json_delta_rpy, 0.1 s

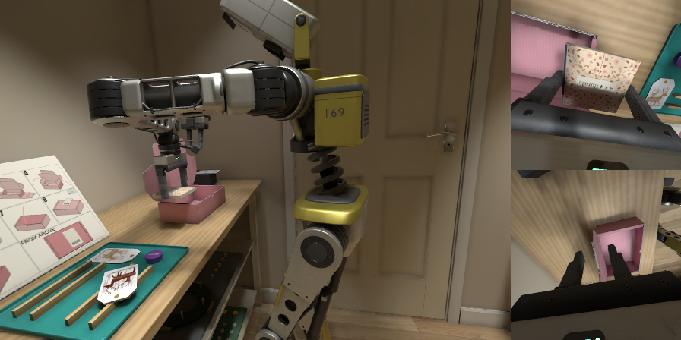R 583 -114 1038, -4 17 -98, -97 -23 0, 40. L 432 155 925, 0 1 -100, -25 97 1, 102. Base. Camera -211 703 1141, 50 -84 -20, -86 -50 -6

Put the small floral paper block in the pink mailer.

{"left": {"position": {"x": 8.0, "y": -25.6, "z": -1.8}, "rotation": {"roll": -0.2, "pitch": -0.2, "yaw": -0.3}, "grip": 0.90}}
